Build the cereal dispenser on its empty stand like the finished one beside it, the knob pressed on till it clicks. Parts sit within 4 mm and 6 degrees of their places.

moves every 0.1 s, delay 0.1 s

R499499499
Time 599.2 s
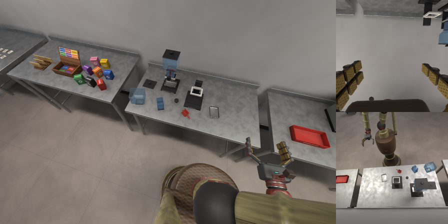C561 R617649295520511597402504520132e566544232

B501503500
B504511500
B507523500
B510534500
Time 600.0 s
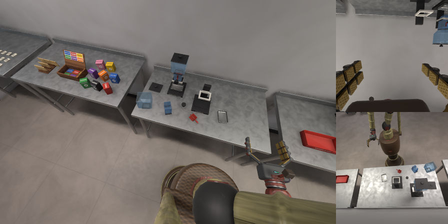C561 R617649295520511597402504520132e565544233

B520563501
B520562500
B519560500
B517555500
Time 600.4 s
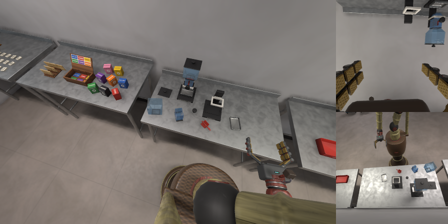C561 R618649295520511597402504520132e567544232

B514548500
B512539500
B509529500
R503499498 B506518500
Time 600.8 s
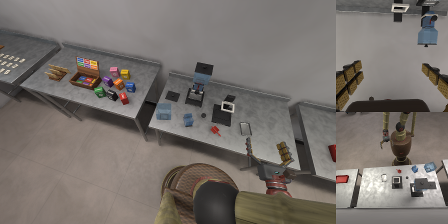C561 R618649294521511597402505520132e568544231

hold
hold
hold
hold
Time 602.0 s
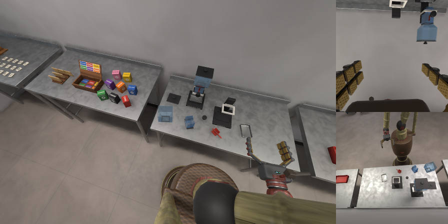C561 R617648295520511597402504520132e565544232

R499473499e497476500
R499476499e501477500
R500478498e503479500
R500478498e502480500
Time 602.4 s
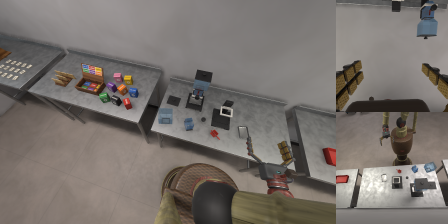C561 R618648295520511597402504520132e565543232

R500478499e500479500
R499478499e500479500
R499478499e501480500
R499479499e501480500
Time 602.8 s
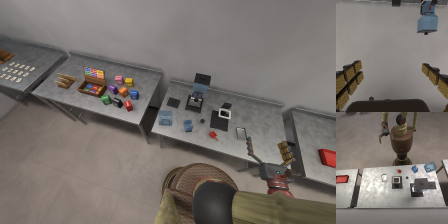C561 R618647295520511597402504520132e564543232

R499479499e500480500
R499479499e500480500
R500478498e500480500
R500480498e502481500
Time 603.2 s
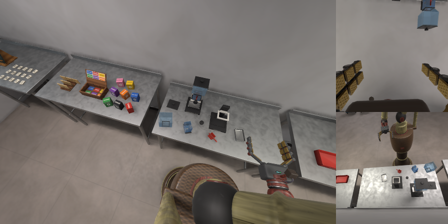C561 R618647295520511597402504520132e564543232

R499482499e504482500
R499486499e508485499
hold
hold
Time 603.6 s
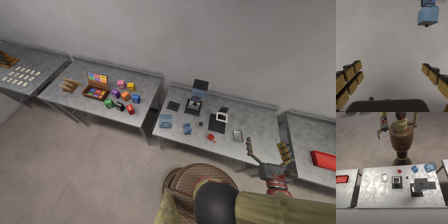C561 R617649295520511597402505520132e567544232

hold
hold
hold
R500492499
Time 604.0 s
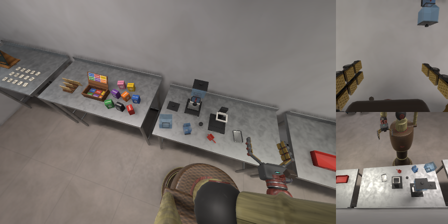C561 R617649295520511597402504520132e567544232

R502487498
R508487498499500498500
R515491498499500496500
R523503499497499494500
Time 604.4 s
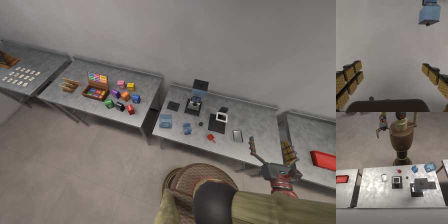C561 R621645295521512597402507520132e564542233

R529516499495498490500
R530528500492497484500
R528535501490496479500
R523536502489495475500
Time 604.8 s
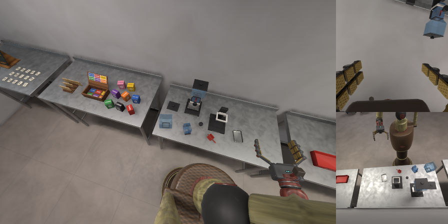C561 R633656295519518597406530513132e577548232

R518534502488494474500
R515532502487494474500
R513532503487493474500
R513532503487492474500
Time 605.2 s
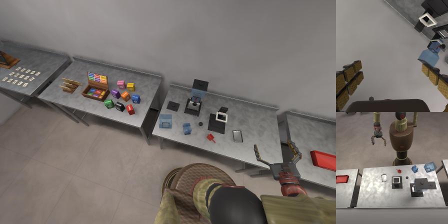C561 R641671297517528595424565495132e586556233

R513532503487492474500
R513532503487491475500
R512532504487490475500
R511533504488489475500
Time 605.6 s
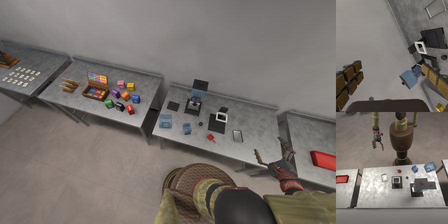C561 R647686299516539591456585471132e592564235

R510533505488488476500
R510532505488487476500
R509532505488487476500
R508533505489487477500
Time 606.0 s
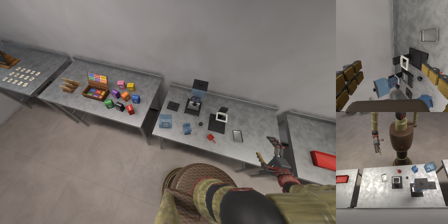C561 R652701301514549586496587451132e597573238

R508533506489486477500
R508533506489485477500
R508532506489484478500e516517511
R508533507489483478500
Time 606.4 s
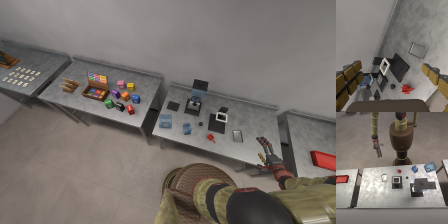C561 R656716304512558581537573442132e602582242

R508533508489483478500e517517513
R506533507489483479500
R506532508490482480500
R505532508490481480500e513521515
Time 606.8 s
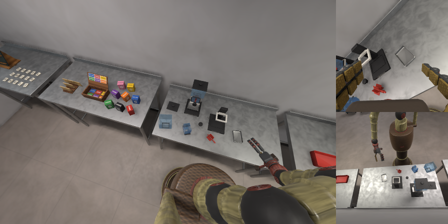C561 R659732308510567574571547448132e607592247

R506532509490481480500
R506534511490481481500e513523518
R506537512490481483500
R505541514491482485500
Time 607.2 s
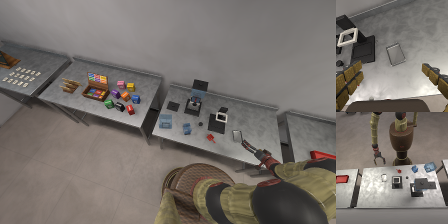C561 R663748313508574566593517469132e613601254

R506543517493483486500
R504540517495488490500
R503533516497494494500
R501522511498498497500
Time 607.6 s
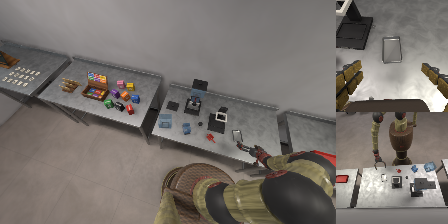C561 R665767321507579561599501487132e616617260

R499512506
R500503502
R498500500
hold
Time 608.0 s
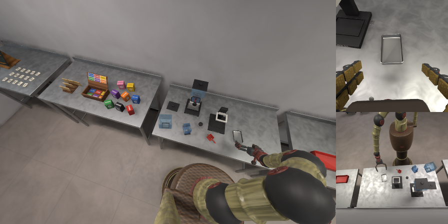C561 R665769322508579561599500487132e617620262

hold
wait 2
R499497499
R498496499
hold
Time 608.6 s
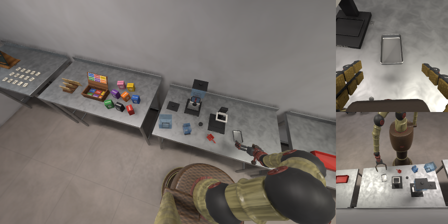C561 R665769322508579561599500487132e616620262

hold
hold
R499501501500500500472
R499504503
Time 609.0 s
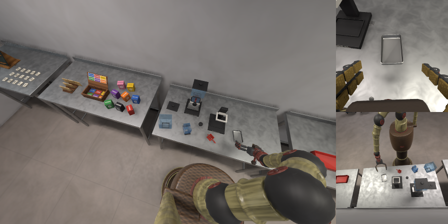C561 R665770323508579561599500487132e617620262

R499510507
R500516511
R500522515
R501523518500501499500
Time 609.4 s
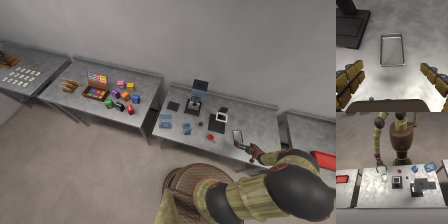C561 R665777328508579561599501487120e618628266

R500521516
R500517513
R500511509
R500505505
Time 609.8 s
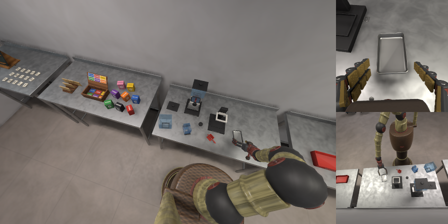C561 R666785333508579561599500486104e618636269

R500501502
hold
hold
R498498499500500500471
hold
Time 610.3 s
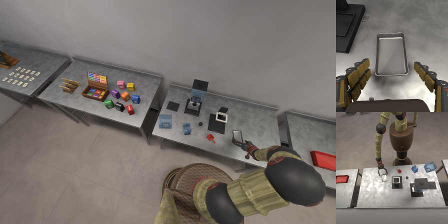C561 R666786334509579561599500486104e618637270

hold
R499498500
hold
hold
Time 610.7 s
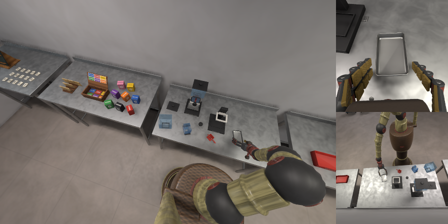C561 R666786334509579561599500486088e618637270

hold
hold
hold
R499498499501500500494
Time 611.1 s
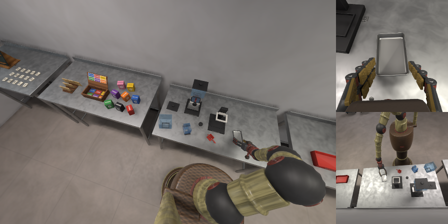C561 R666786334508579561599500486079e618637270

R499497499
R499493499
R498487500
R497477501500497499500
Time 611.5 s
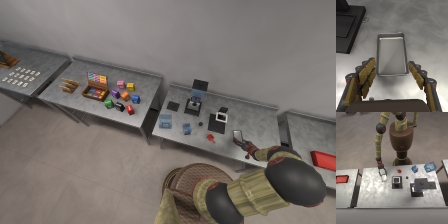C561 R666784334509579561599500486079e617635269

R495469502500492500500
R490466507500485500500
R485469511500478500500
R480476515500473500500
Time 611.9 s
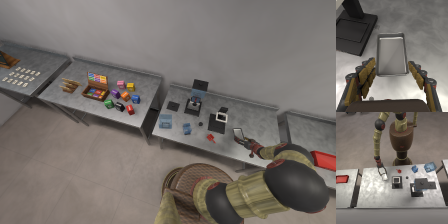C561 R662771337497579561600499507079e619625271

R477483518500471501500e514495518
R475490519500471501500e513502521
R475494520500471500500
R474498520500471500500
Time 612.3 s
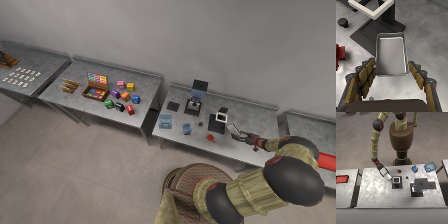C561 R652767345471579554588500548079e623624278

R475499521501472500500
R475502521501472500500
R476505521501472500500
R478507522500472500500
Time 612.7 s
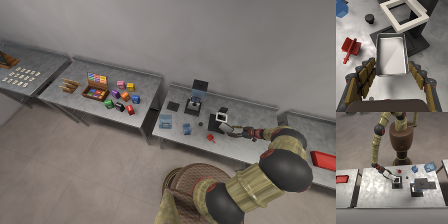C561 R642769355451579537560500580079e623632289

R479509523500474500500
R482510524501480500500
R485510523501487500500
R491507517501494500500
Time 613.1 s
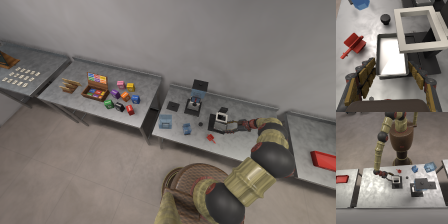C561 R634774365442579519532500595079e620644300

R497504511
R500500505
hold
hold
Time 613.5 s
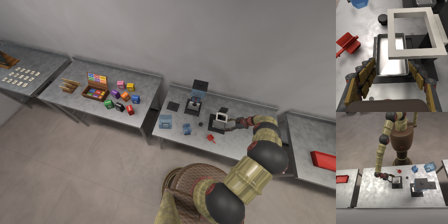C561 R634776368442579519531500595079e620647302

hold
R499499502497499499500
R500500505495499499500
R501501509494500499500
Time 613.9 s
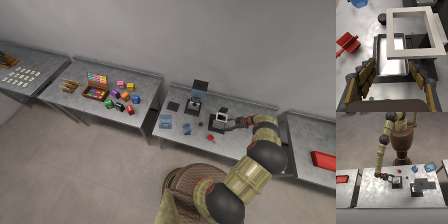C561 R634776369442580516530503595079e619648304

R501502510494500499500
R501502511496500498500
R501502509
R501501506
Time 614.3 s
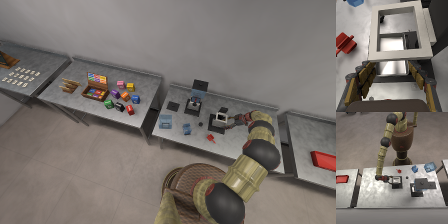C561 R635778374444582510530509595079e618654306

R499501503
R498500503
R497500503501500501500
R498500502503500501500
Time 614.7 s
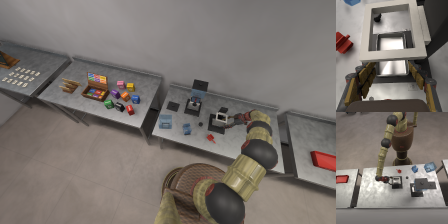C561 R635779376443582511530508595079e618656307

R498502498505500501500
R499503497506500501500
R499503497505500501500
R499503497502501501500
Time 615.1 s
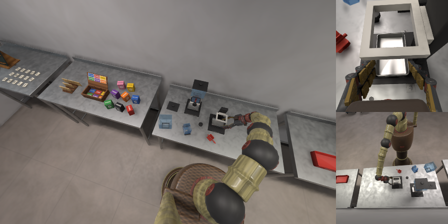C561 R636780376442580518530500596079e619657306

R499503497500501501500
hold
R498502498500500500500
hold
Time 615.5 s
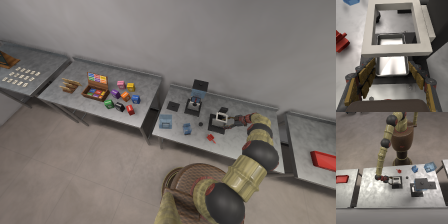C561 R636781376441579518530500595079e620658305

hold
R498500498
R499498498
R499495498
R498493498
R498491498
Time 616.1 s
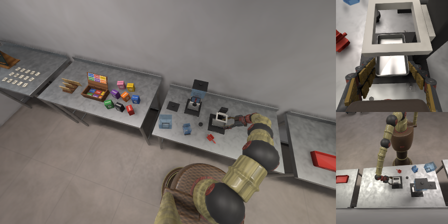C561 R636780375441579518530500595079e619656304

R498492498
R498492497
R497493496
R496493491
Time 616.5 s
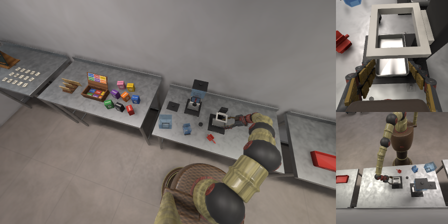C561 R635778374442579519530500595079e619653304

R494494487
R495493485
R494495485
R496497490
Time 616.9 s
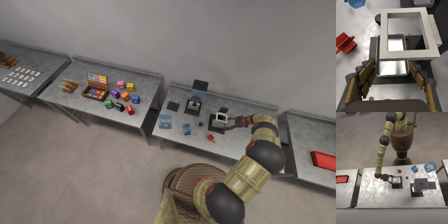C561 R634776369442579519530500595079e619647302

hold
hold
hold
R500498500499500501500
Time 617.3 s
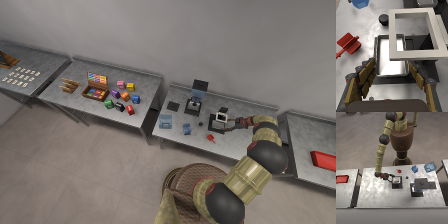C561 R633776368441579518530500595079e620647302

R501499500498501503500
R502499502498501503500
R502500504498501503500
R502500508497500501500
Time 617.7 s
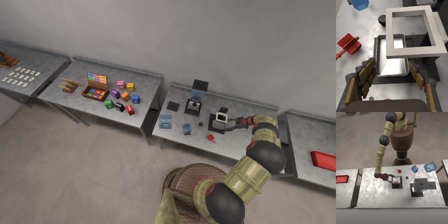C561 R634777369439577517531504595079e621652303

R501501510495500499500
R502502511496500498500
R501502510
R500502506
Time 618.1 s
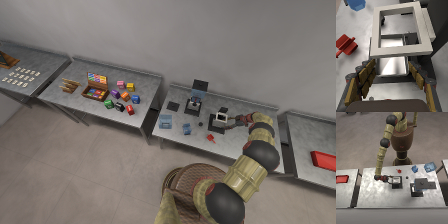C561 R636778373439578512530510595079e620658306

R499501504
R498500503
R497499503501500500500
R498501501503500501500
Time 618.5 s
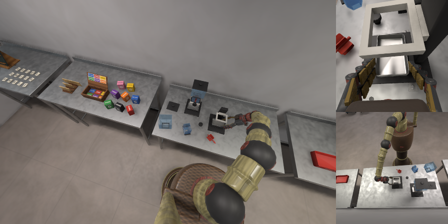C561 R636779376439578512531509595079e619660306

R498503498505501502500
R499503497506501501500
R499504497504501501500
R499503498502501501500
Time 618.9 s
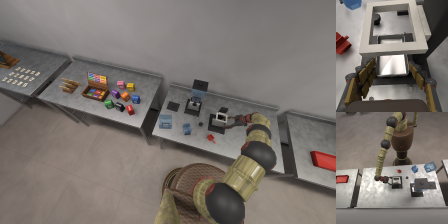C561 R636781376438576519530501595079e621662305

R499503498501501501500
hold
R499502498
hold
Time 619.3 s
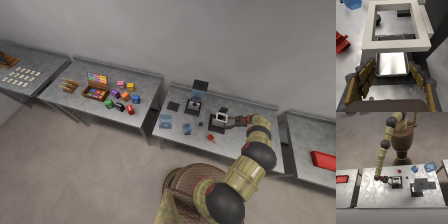C561 R636781376437575520530500595079e621663304

hold
R499500498
R500498498
R500496498
R499493498
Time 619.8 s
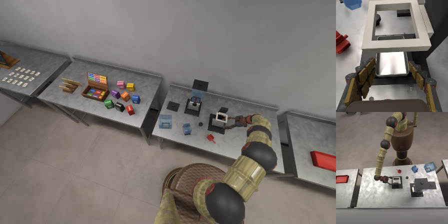C561 R636781375437575520531501595079e621662304

R498492498
R498491498
R498492497
R497493495
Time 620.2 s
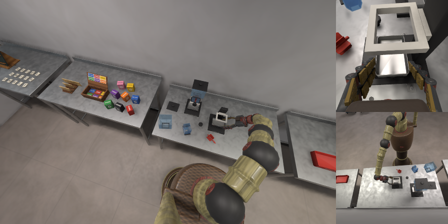C561 R636778375437575520531501595079e621658304

R496493491
R495493487
R494494485500499500500
R493496485
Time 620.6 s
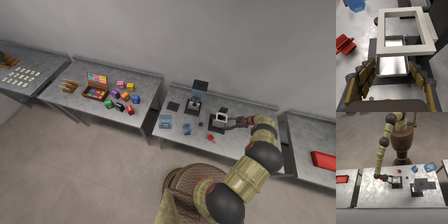C561 R634777370437575520531501595079e621653302

R496497491
R498497496
hold
R499498500
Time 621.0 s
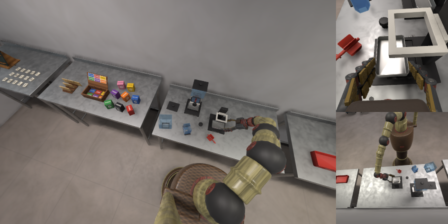C561 R633776368437575519530501595079e621651302

hold
R500498500499501501500
R501498500499501502500
R502498501499501503500
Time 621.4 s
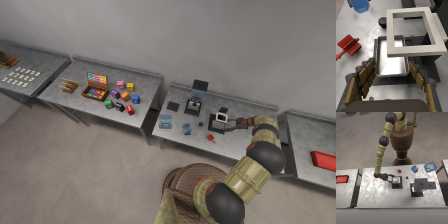C561 R634776368436575519531503595079e622653302

R502499503499501503500
R502500508497500502500
R502501511495500500500
R501502511496500499500
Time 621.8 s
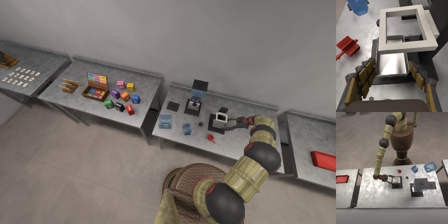C561 R635777371434574515531508595079e622659304

R501502509498500499500
R500502505
R499500503
R498499503
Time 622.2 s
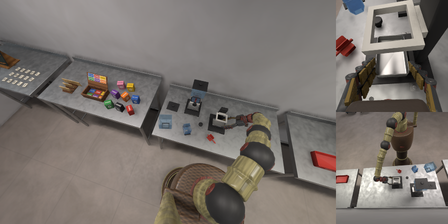C561 R636779375435574514531510594079e621664305

R497500503502500500500
R497502501504500500500
R498502498505501501500
R500502497505501501500
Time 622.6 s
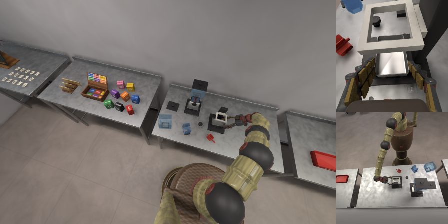C561 R636780375434573517531505595079e621665304

R500503498504501501500
R499503498503501501500
R498503498
hold
